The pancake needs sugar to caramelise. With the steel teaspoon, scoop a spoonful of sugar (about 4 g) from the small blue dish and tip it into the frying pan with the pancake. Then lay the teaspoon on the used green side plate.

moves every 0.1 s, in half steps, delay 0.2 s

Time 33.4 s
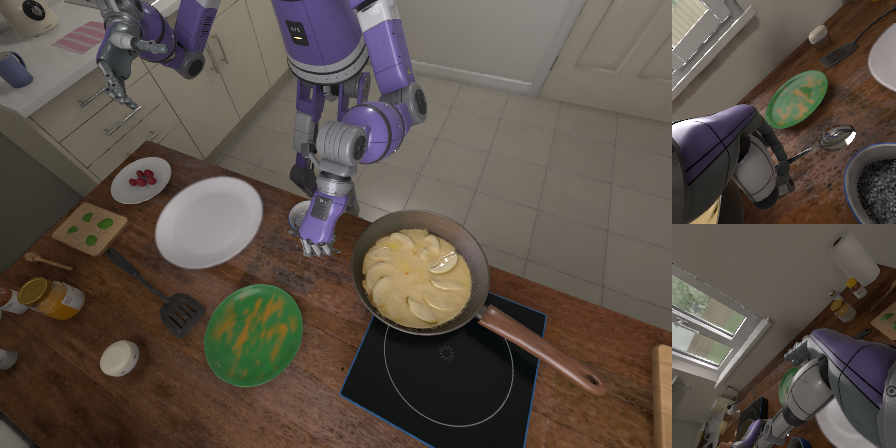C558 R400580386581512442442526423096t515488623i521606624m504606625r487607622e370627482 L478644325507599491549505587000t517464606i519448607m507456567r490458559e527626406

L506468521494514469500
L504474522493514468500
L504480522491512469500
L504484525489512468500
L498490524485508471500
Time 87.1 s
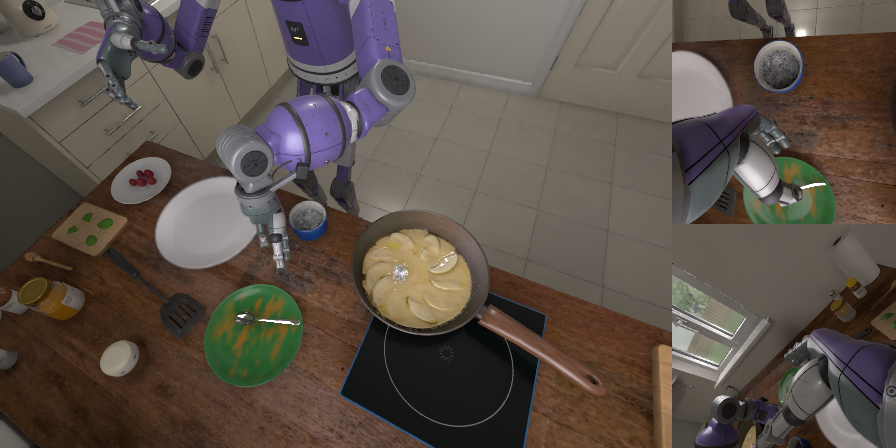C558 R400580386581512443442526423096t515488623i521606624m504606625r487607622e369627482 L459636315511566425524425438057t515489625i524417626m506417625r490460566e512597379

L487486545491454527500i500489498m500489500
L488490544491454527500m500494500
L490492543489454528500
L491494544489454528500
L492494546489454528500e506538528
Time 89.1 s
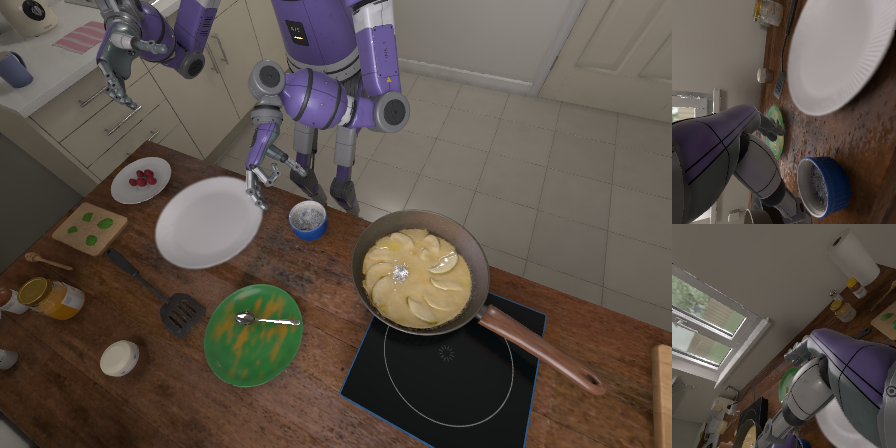C558 R400580386581512442442526423096t515488623i521606624m504606625r487607622e370627482 L456638359548575456570497571096t515513623i524394624m506394625r490460566e516631408

hold
L500500500500500500500
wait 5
Li499500500r500501503
Li498500500m499500500r500503519
Li498500500m498500500r498481546
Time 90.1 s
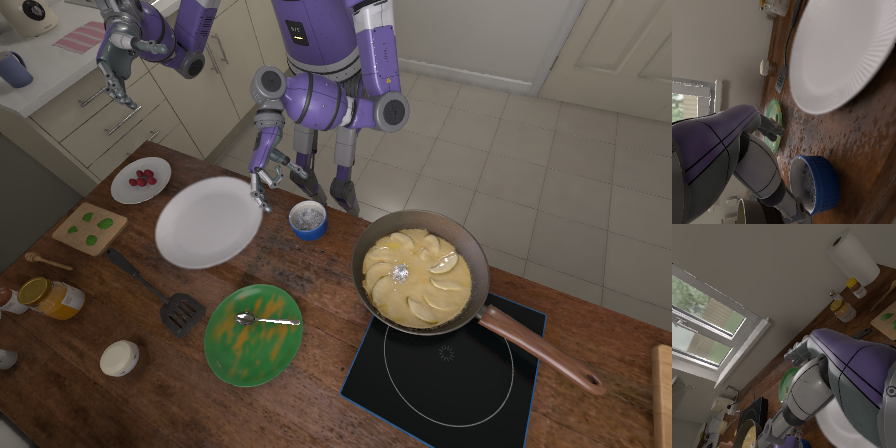C558 R400580386581512442442526423096t515488623i521606624m504606625r487607622e370627482 L456641360548577457566500575096t515513623i524394624m506394625r490460566e516632410

Li498500500r497448552
Lr498433535
hold
Lr500480499
Lr500493498
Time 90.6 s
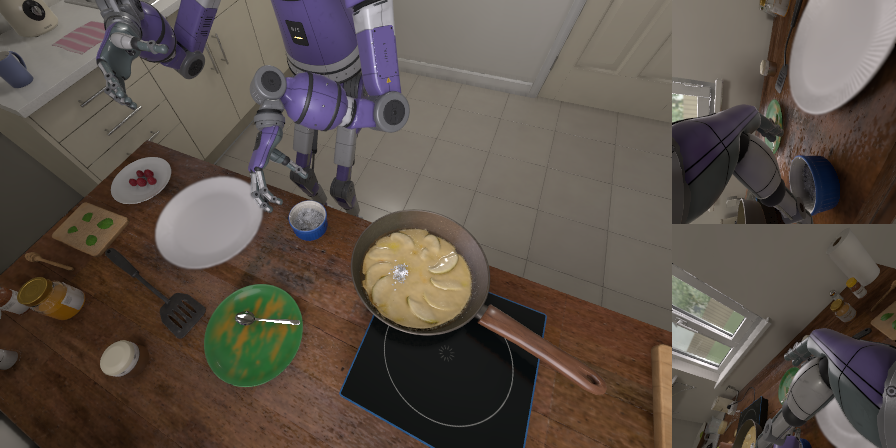C558 R400580386581512442442526423096t515488623i521606624m504606625r487607622e370627482 L456641360548577457566500575096t516513623i521394624m504394625r487407624e516632410

L503506498
L510518490
L518530484
L524540479
L527540479
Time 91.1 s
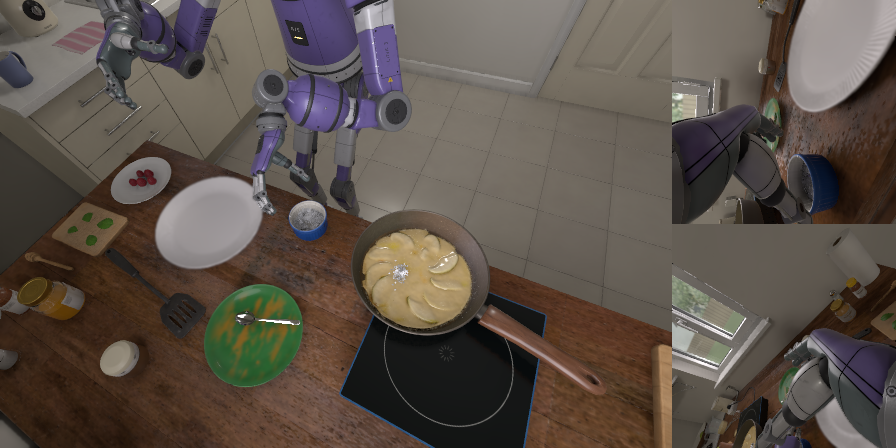C558 R400580386581512442442526423096t515488623i521606624m504606625r487607622e370627482 L458643358548577457566500575096t515513623i521394624m504394625r487394621e518632411

L525536481
L519532483
L516528485
L515522486
L514522489
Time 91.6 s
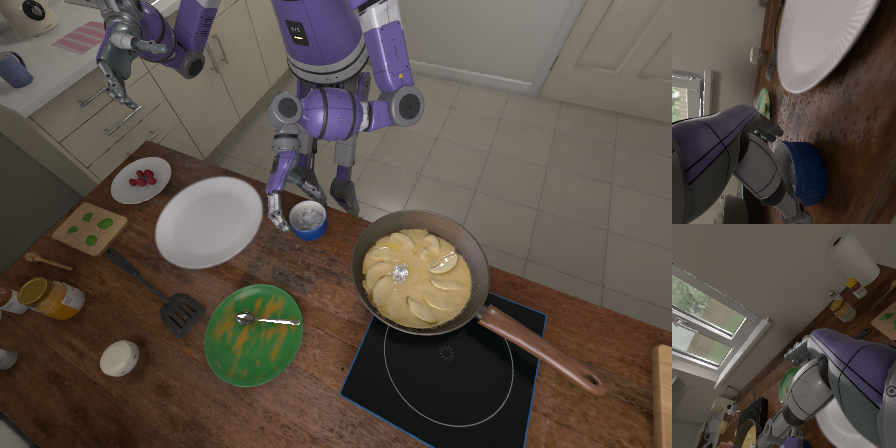C558 R400580386581512442442526423096t515488623i521606624m504606625r487607622e369627482 L464653353548577458566500575096t515513623i521394624m504394625r487394621e526632414

L511518492
L506510495
hold
hold
Lt500490502i500504501m500505500r500505500
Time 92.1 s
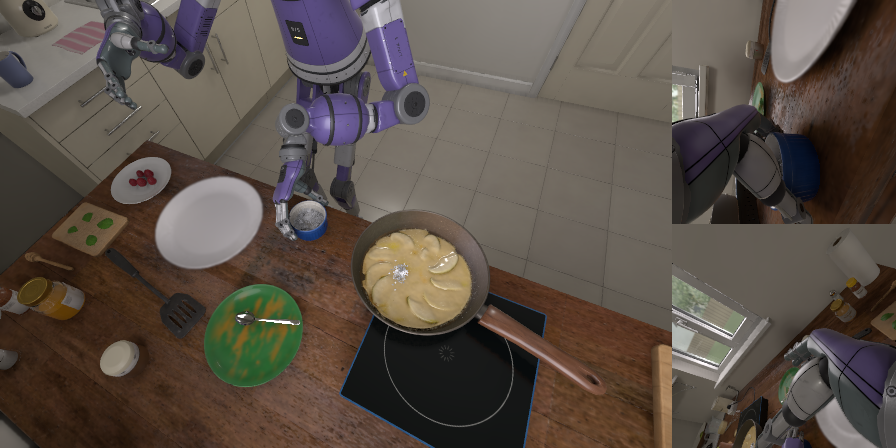C558 R400580386581512442442526423096t515488623i521606624m504606625r487607622e370627482 L467657351548577458566500575096t515513623i521394624m504394625r487394621e529631415

Lt500489502i500510501m500510500r500511500
Li500512501m500512500r500512500
Lt499494500i500505500m500510500r500505500
Lt499498500i500499500m499500500r500504500
Lt500495501i500501501m500499500r500503500
Lt500491502i500505501m500501500
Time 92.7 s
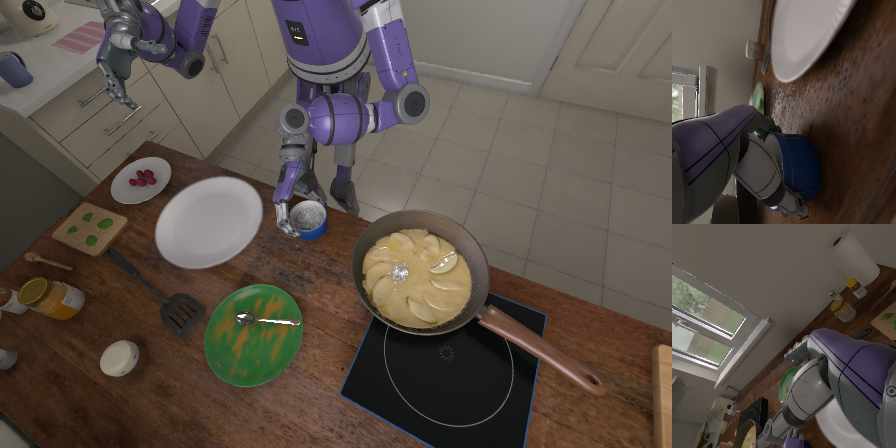C558 R400580386581512442442526423096t515488623i521606624m504606625r487607622e370627482 L467657351548577457566500575083t515503624i521404625m504404625r488405621e529631415

Lt500488502i500507501m500503500
hold
Lr500503500
Lm500503500
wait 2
L510498487
L523498475
L533498465498500501500
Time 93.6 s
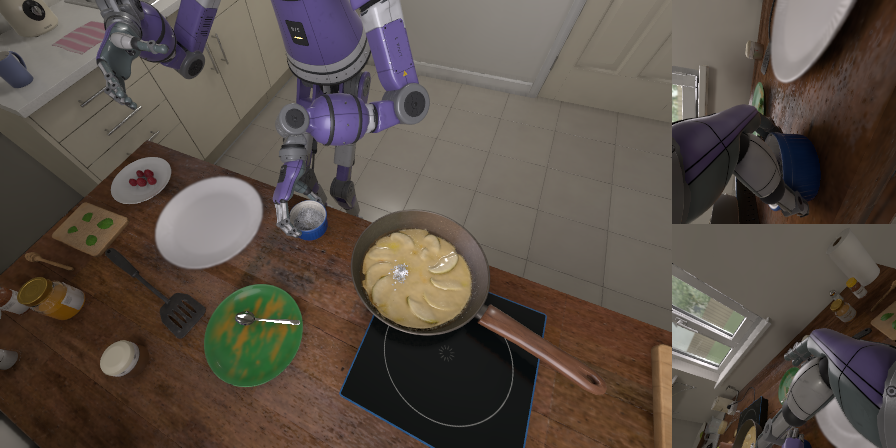C558 R400580386581512442442526423096t515488623i521606624m504606625r487607622e370627482 L467657351548577458566500575082t516501625i521405626m504403625r487406621e529631415

L537498462e530478487
L538498461
L537498459t498490500
L538500461
L540498460
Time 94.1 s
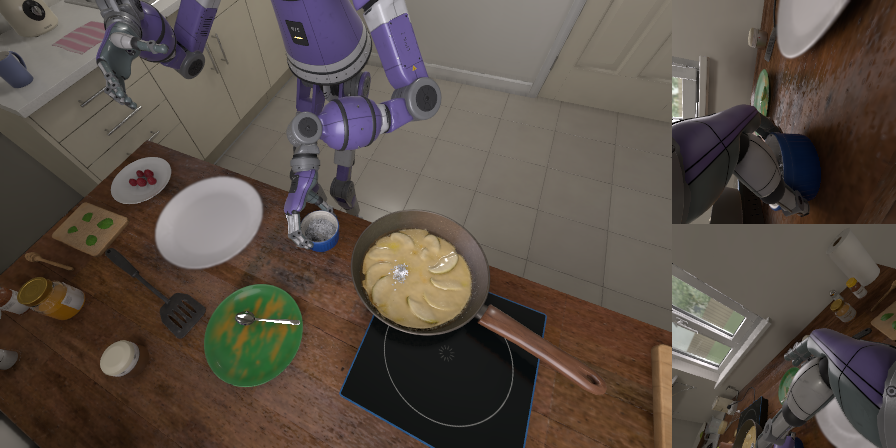C558 R400580386581512442442526423096t515488623i521606624m504606625r487607622e369627482 L475657342548577457566500575082t516501625i521405626m504403625r487406621e535627412

L537498462
L537498459
L537500462
L533498465
L528498471
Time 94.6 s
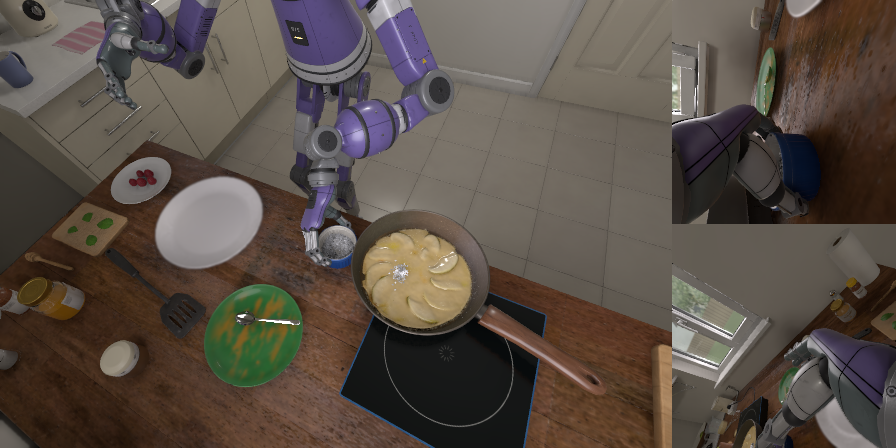C558 R400580386581512442442526423096t515488623i521606624m504606625r487607622e370627482 L485657331548577457566500575082t516501624i521405626m504403625r487406621e541622410

L523498477
L512498489
L503498498
hold
hold
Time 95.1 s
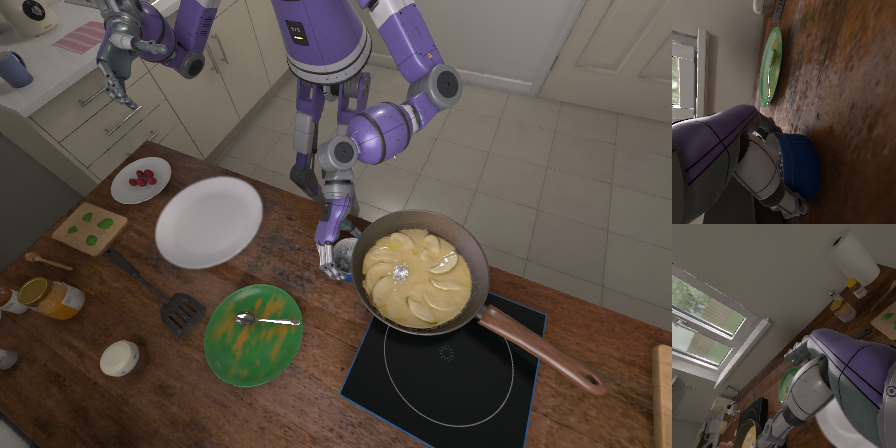C558 R400580386581512442442526423096t515488623i521606624m504606625r487607622e370627482 L492657324548577457566501575082t516501624i521405626m504403625r487406621e544619408

hold
hold
Lt499495501i500503500m500501500r500502500
L498496504502500499500t499500500i500501500m500501500r500500501
L488482511t500501500i500499500m500499500r500499500
L479466519t500501500i500498500m500498500r500498500
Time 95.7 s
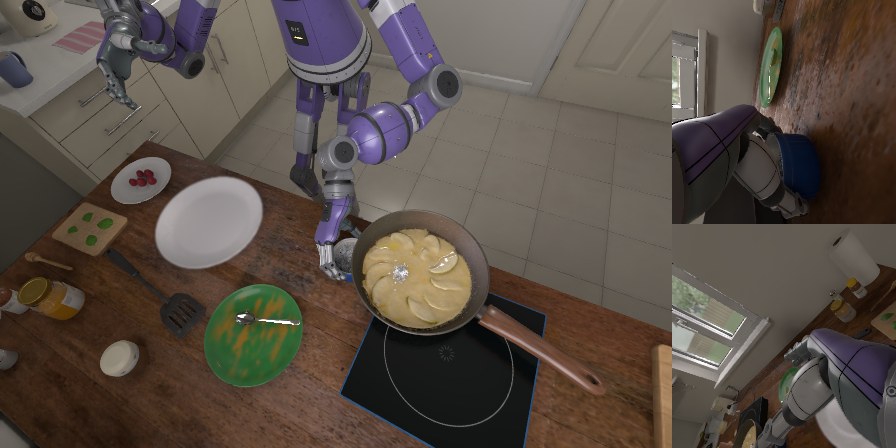C558 R400580386581512442442526423096t515488623i521606624m504606625r487607622e370627482 L492657324548577457566501575082t516501624i521405626m504403625r487406621e544619408

L471456525t500501500i500497500m500497500r500497499
L467452530t500502500i500497500m500497500r500496500
L467450533502500503500t500508499i500493499m500492500r500489500
L467450533503500508500i500494499
L463444538506500511500i500495499
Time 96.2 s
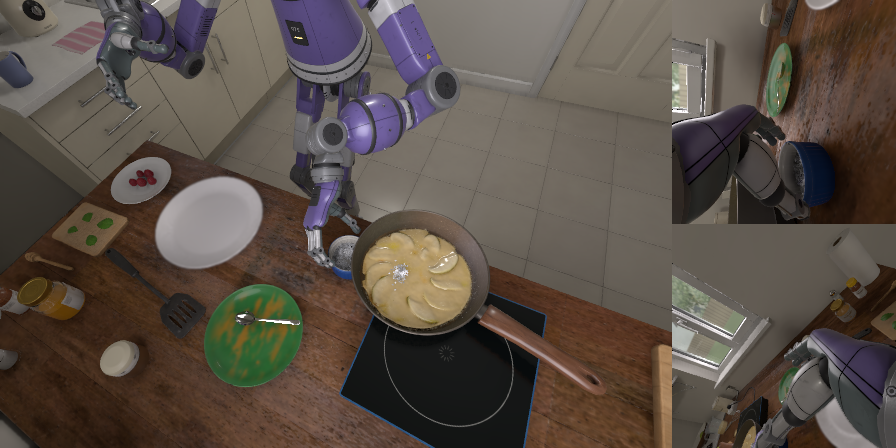C558 R400580386581512442442526423096t515488623i521606624m504606625r487607622e370627482 L486648329548577457566500575088t516504624i521401626m504401625r487403621e542619407

L461438547507500512500
L460436550509500516500t499501500r500499500e480498480
L464442548511498517500
L472456536508498514500
L479468526504500509500
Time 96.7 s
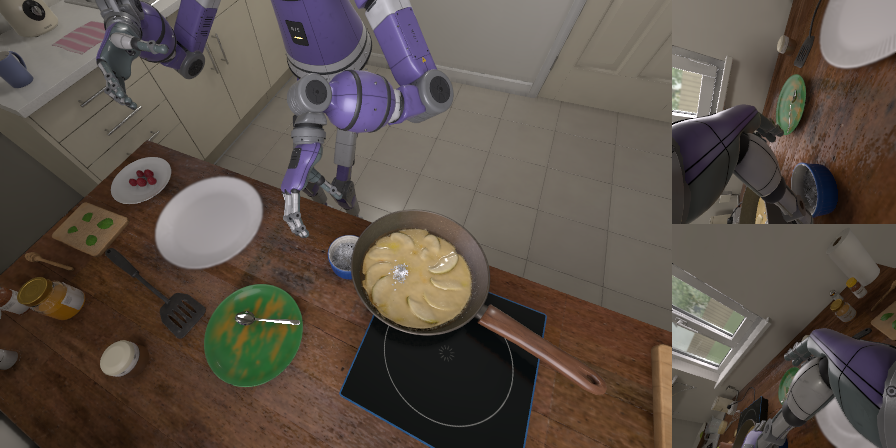C558 R400581386581512442442526423096t515488623i521606624m504606625r487607622e369627482 L476633341539584461567503575096t516512623i522394624m504394625r487394621e538619403

L490484513502500506500
L497494502
hold
hold
hold
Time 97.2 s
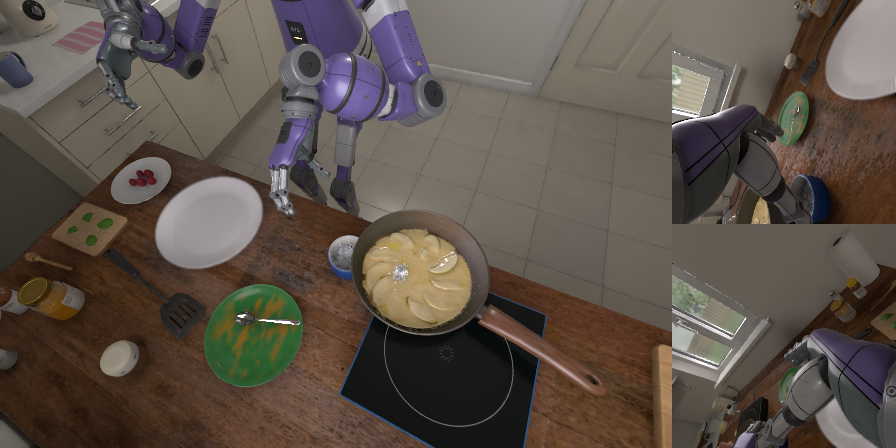C558 R400580386581512442442526423096t515488623i521606624m504606625r487607622e369627482 L471626347532588465566506575096t515512623i522394624m504394625r487393621e534620401

hold
hold
hold
hold
hold
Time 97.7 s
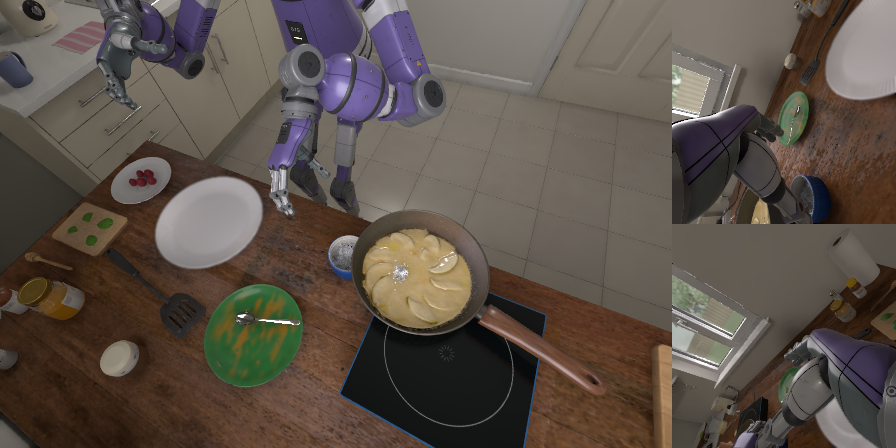C558 R400580386581512442442526423096t515488623i521606624m504606625r487607622e369627482 L471626347532588465566506575096t515512623i522394624m504394625r487393621e534620401

hold
hold
hold
hold
hold
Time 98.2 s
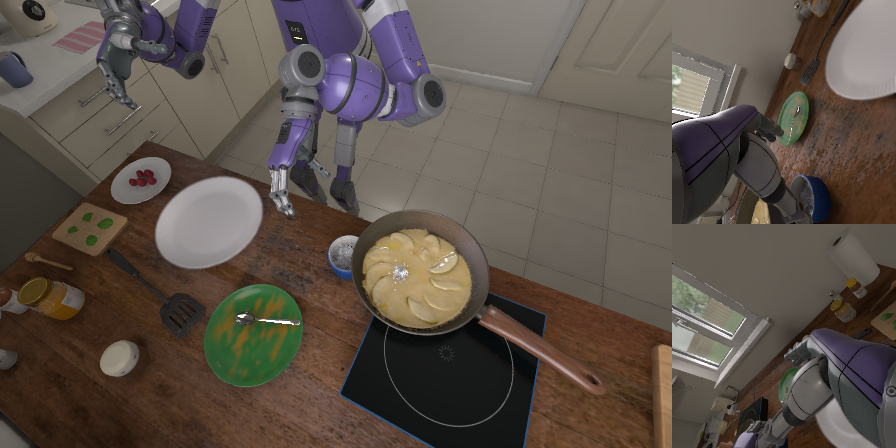C558 R400580386581512442442526423096t515488623i521606624m504606625r487607622e369627482 L471626347532588465566506575096t515512623i522394624m504394625r487393621e534620401

done
